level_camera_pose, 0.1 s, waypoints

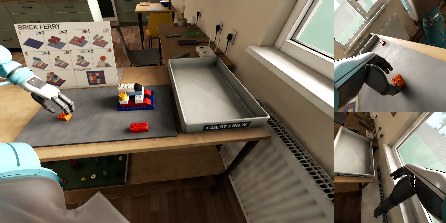R 284 77 132, 0 100 0, 56 0 83, 96, tips 15 -12 123, 21 106 124, 4 106 125. L -412 371 369, 0 100 0, -99 0 11, 49, tips 15 -15 124, 21 -79 125, 4 -79 125. Base. Camera 426, 0 71 70, 100 0 0
R571519283500600500556500583096t500500500i500500500m500500500 L397593342500600500401500511049t500500500i500500500m500500500 B500500500

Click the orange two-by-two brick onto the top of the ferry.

L397595342500600500401500511042t500496500i500503500m500503500
